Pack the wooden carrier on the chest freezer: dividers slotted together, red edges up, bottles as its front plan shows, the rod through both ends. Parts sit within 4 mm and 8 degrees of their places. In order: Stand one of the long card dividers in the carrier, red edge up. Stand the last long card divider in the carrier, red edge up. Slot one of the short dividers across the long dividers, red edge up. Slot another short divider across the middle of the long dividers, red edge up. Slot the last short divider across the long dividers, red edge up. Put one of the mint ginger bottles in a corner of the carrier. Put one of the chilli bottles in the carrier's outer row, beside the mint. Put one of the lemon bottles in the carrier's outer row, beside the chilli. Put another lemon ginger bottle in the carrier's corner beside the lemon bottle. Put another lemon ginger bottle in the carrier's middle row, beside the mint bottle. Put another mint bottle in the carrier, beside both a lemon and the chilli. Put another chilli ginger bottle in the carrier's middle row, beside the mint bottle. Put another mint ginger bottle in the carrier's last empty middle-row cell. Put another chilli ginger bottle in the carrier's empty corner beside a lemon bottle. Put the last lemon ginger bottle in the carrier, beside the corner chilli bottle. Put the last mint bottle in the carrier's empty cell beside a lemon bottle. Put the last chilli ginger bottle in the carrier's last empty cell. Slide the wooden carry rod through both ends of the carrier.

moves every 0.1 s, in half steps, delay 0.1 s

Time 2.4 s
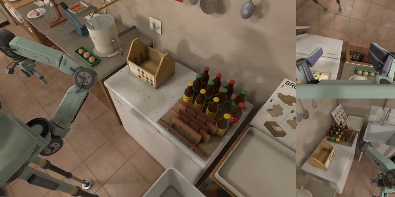C554 R337658407500600500416500555120e414641388

hold
R499496498
R495484498499502507500
R485462496497502517500
R478436491494504529500e497506508
R473408484490504540500e494508512
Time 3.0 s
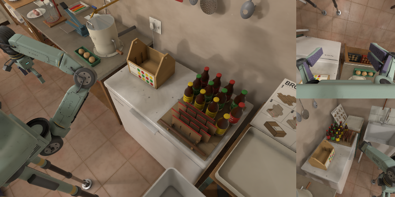C554 R335653407492600499417494556120e413641387

R476382478486502549500e494508512
R485358469481500558500e493508512
R503336459475498565500e493510514
R526322452469492570500e492512517
R557316451466486574500e492514517
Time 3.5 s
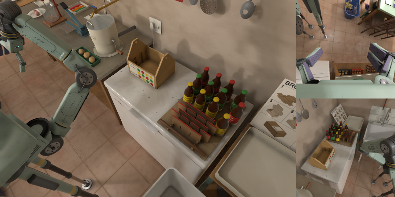C554 R332617399446582484428465560120e412642390

R588320452462480573500e492516517
R616332456461476572500e492516517
R638352464461470567500e492518517
R652376475463466562500e492518517
R650406489468466553500e492516517
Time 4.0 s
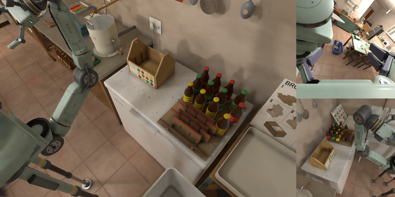C554 R360575388417527451445444562120e410645394

R637434499472468544500e494516516
R619454503477470535500e493514512
R591472506483476526500
R555486505490486516500
R523494502
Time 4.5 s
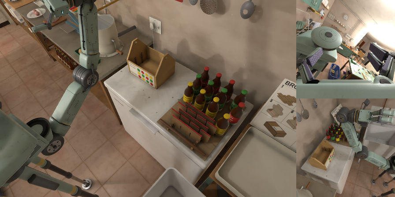C554 R390561388429489431449439561120e409648397

hold
hold
hold
hold
R502500499501498502500
R508500485503496501500
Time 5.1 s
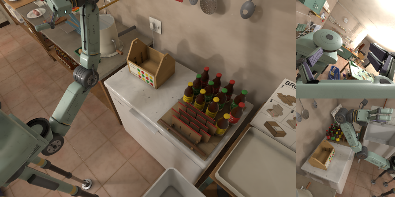C554 R391561388430487430449439561120e409648397

R522502457508490503500
R541504423515482504500
R561514391524472504500
R584530365532466502500
R607552343541458503500
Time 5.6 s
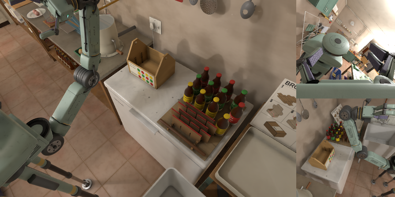C554 R399562373440493420444432548120e409648396

R625580335549454501500e500494496
R643616335556452498500e499494498
R652650348564454494500e501496497
R653680374571458491500e504494494
R646704407576464488500e504494494
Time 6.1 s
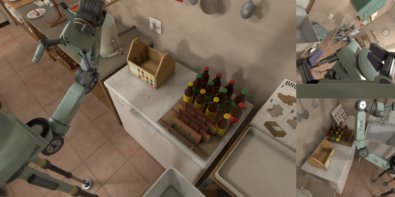C554 R432586332473533409436424491120e411648395

R633720439578472487500e503500496
R614718475575480486500e501498497
R595712504574486487500
R573696528570492489500
R555676541566498491500
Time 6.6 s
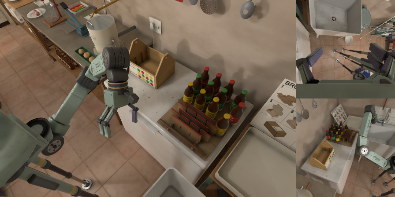C554 R464641318496585447437457435120e413648393

R538654548559502494500e499496498
R525620548547506497500e497494499
R514590544539506497500
R509564533528506498500
R505538520517504499500
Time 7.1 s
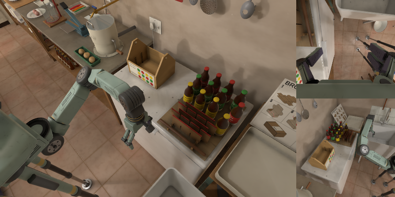C554 R474678329500600492434494425120e413648393

R502516508507500501500
hold
R500498500500500500500
hold
hold
B505497499
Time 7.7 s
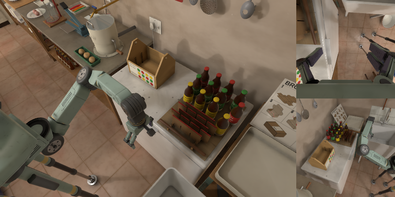C554 R474683332500600500433500426120e414648393

B515493498
B528487497
R504504503 B539482495
B547477494
B553474493
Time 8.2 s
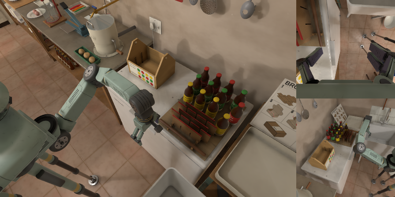C554 R484683336500600500432500427120e424648398

B557472493
B559471493
B557472493
B555473493
B547477494
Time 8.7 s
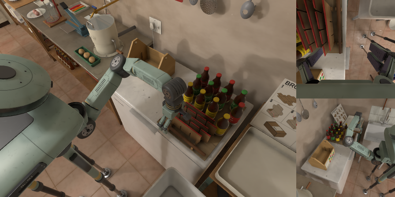C554 R514683349500600500430500429120e456648412

B539481495
B528486497
B517492498
hold
hold
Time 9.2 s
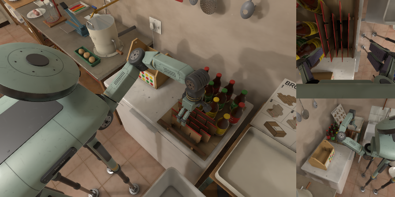C554 R534683356500600500429500430120e476648420

hold
hold
hold
hold
hold
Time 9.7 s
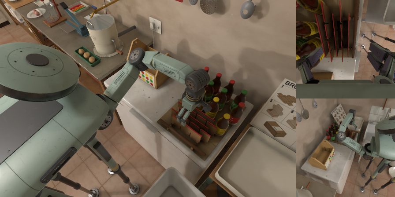C554 R533683356500600500429500430120e475648420

hold
R501506502500500500460
R501514502500500500460
R502518504500500500460
R504518503500500500460
R504516503500500500460
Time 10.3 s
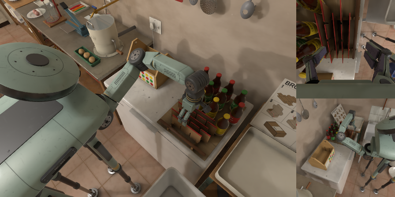C554 R533685357500600500429500430100e475649421

R501518502500500500460
R501518502500500500460
R504518503500500500460
R504516503500500500460
R502516504500500500460
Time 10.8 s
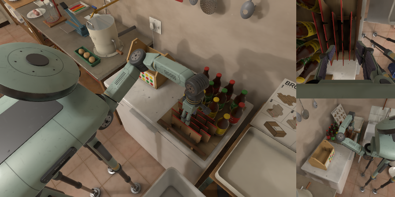C554 R534690357500600500429500430055e476651422

R501518502500502500462
R501518502
R501516502
R500516500
hold
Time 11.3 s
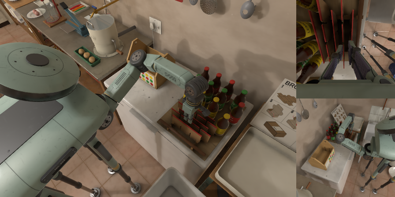C554 R534694358500600500428500430012e476653423

R500504500
hold
hold
R507520506500498500500
R513538509
R511552508
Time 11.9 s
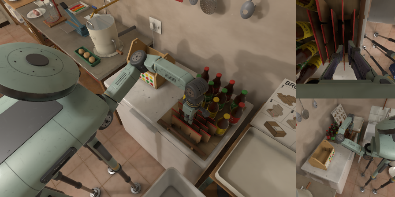C554 R535698359500600500429500430012e476655424

R506554504500498500500
R503548501
R502536499
R500518500
hold
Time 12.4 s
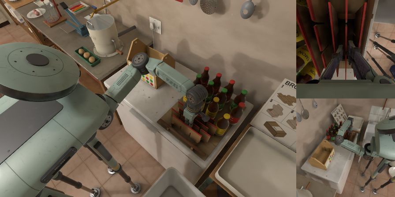C554 R536710359500600500429500429012e477660426

hold
R500500500500500500487
hold
hold
hold
hold
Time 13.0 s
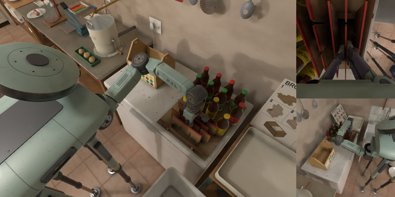C554 R536710359500600500429500429002e477661426

hold
R500474500
R500446500
R500424500
R500416500
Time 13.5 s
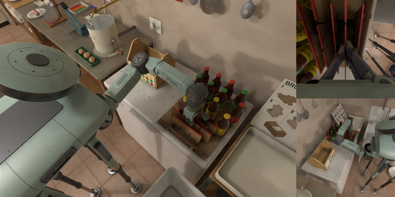C554 R536705359500600500430500429002e477658425

R497416504
R493424512500502500500
R483444530500504500500
R474458548500506500500
R461474572500508500500
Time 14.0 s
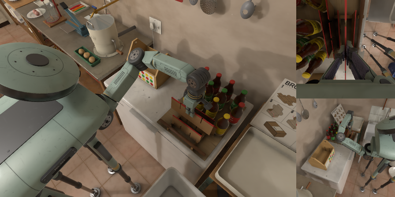C554 R535685362500600500428500430001e473649423

R452486585501510502500e439516553
R448490595501510502500e433524556
R447488598501510502500e419506549
R447488598501510502500e409490541
R447488598500512500500e411496536
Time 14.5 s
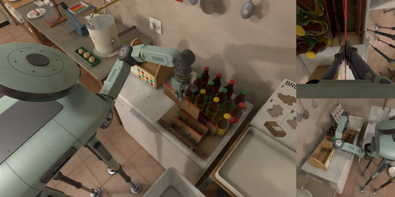C554 R523680384500600500423500436001e457652436

R446490596500512500500e411502531
R447492598501512502500e409496523
R447490598501510502500e416498518
R447490598501510502500e414492510
R449492597500510500500e419496507
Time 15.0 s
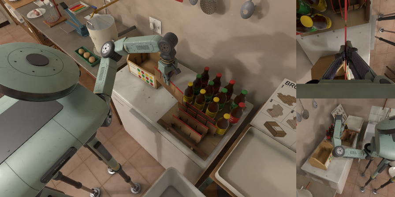C554 R509677410500600500417500445001e432651444

R447490598500512500500e423492501
R447490598500512500500e428492497
R448492600501512502500e438496496
R452494600503510501500e445490491
R454494604503510501500e452494492
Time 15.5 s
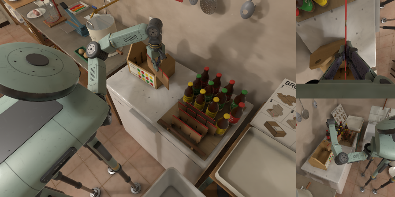C554 R495675436500600499411500454001e413650445

R457494600502510499500e468504498
R459496601500512500500e473500495
R465500603500512500500e483490492
R474502599503510501500e498494496
R494508594503504501500e520504504
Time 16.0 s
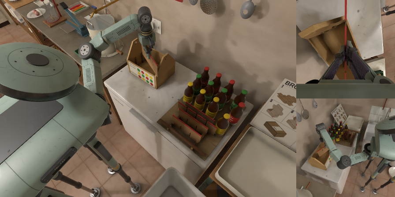C554 R484674463500600498407500463001e404649443

R515518584502498499500
R533526566502490499500
R540528552503486501500
R539530539503486501500
R531532528502488499500
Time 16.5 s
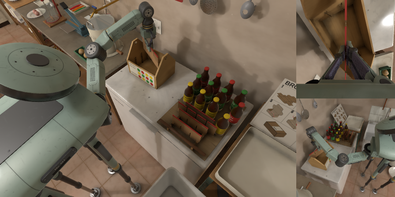C554 R487678483500600499409499459001e413651445

R519522513
hold
hold
hold
R500500500500492500500
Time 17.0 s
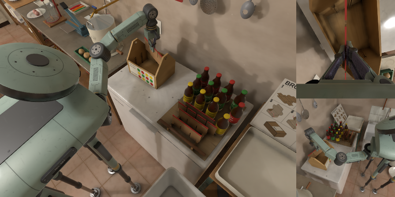C554 R491683487500600500411500455001e417653446

R500502500500484500500
R500504500500476500500
R500504500500472500500
R500504500500468500500
R500502500500470500500
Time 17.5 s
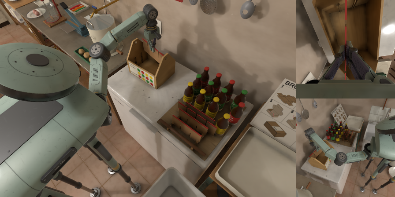C554 R491683487500600500419500441001e417653446

R499502498501476502500
R499504498501482502500
R500512500500490500500
R500522500
R500528500
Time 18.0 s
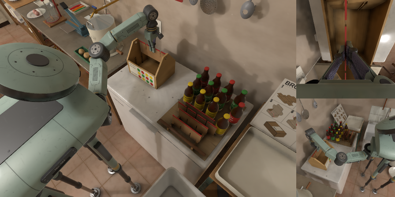C554 R491685486500600500432500427001e416653446

R500530500
R500540500
R500554500
R500564500
R500566500
